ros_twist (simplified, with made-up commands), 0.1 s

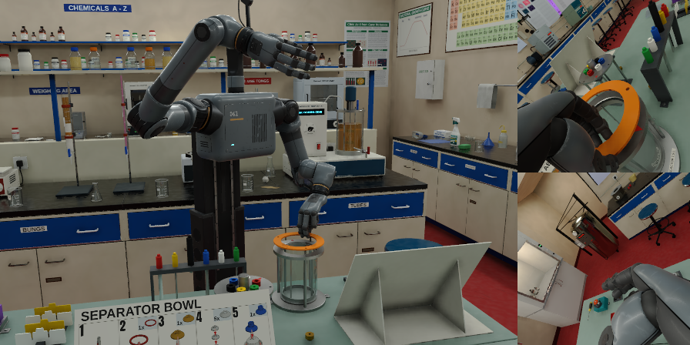R 646 -205 794, 35 91 -23, 84 -42 -35, 96, tips 17 -13 122, 29 106 123, 6 107 125, -18 107 121. L 406 36 218, 2 -6 -100, -40 91 -6, 19, tips 18 -29 123, 25 -65 124, 6 -64 124, -14 -43 56. Base. Camera 1495 -996 730, -78 59 -20, 61 79 -2

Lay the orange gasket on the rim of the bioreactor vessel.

right_twist: {linear: {x: 0.000, y: 0.000, z: 0.000}, angular: {x: 0.00, y: 0.00, z: 0.00}}
right_gripper: {position: 0.096}
right_thumb: {thumb_x: 0.000, thumb_y: 0.000, thumb_z: 0.000}
right_index: {index_x: 0.000, index_y: 0.000, index_z: 0.000}
right_middle: {middle_x: 0.000, middle_y: 0.000, middle_z: 0.000}
right_ring: {ring_x: 0.000, ring_y: 0.000, ring_z: 0.000}
left_twist: {linear: {x: -0.004, y: 0.000, z: -0.023}, angular: {x: 0.00, y: 0.00, z: 0.00}}
left_gripper: {position: 0.004}
left_thumb: {thumb_x: 0.000, thumb_y: 0.000, thumb_z: 0.000}
left_index: {index_x: 0.000, index_y: 0.000, index_z: 0.000}
left_middle: {middle_x: 0.000, middle_y: 0.000, middle_z: 0.000}
left_ring: {ring_x: 0.000, ring_y: 0.000, ring_z: 0.000}
cmd_vel: {linear: {x: 0.000, y: 0.000}, angular: {z: 0.00}}
